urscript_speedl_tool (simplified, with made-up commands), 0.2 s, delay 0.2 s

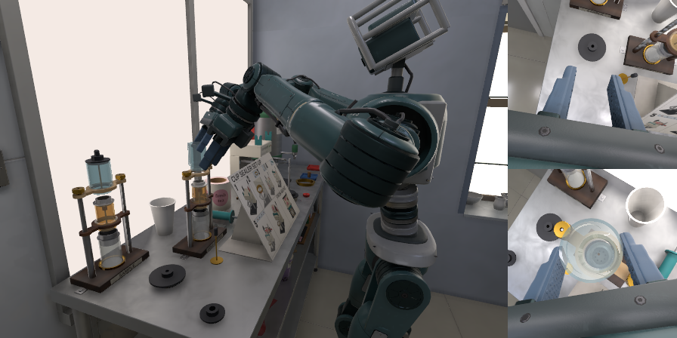R -183 162 899, -52 82 -25, -42 0 91, 59. L -98 145 614, -55 81 20, 34 0 94, 36. Base. Camera 508, 0 26 97, 100 0 0

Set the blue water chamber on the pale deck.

right: speedl(in_tool([-0.022, -0.001, 0.031, 0.00, 0.00, 0.00]), a=5)
right: rq_move(131)
left: speedl(in_tool([0.000, 0.000, 0.000, 0.00, 0.00, 0.00]), a=5)
left: rq_move(172)
set_base([0.000, 0.000, 0.00])
